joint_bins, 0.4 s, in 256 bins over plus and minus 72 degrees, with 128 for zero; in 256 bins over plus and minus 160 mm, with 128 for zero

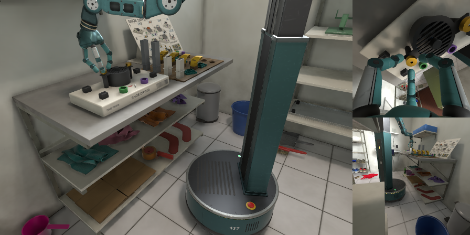R joints -13 42 56 -9 -71 -162, 607 114 936, -20 1 -98, -98 7 20, 39, tips 0 -28 153, 24 14 152, -24 14 153. Torso joints 770. Base. Camera 204 947 1199, 10 -86 -50, -99 -10 -2

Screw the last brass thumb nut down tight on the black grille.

128 128 126 128 129 128 60 128 130 128 126 128 128 131 127 128 128 128 128 128
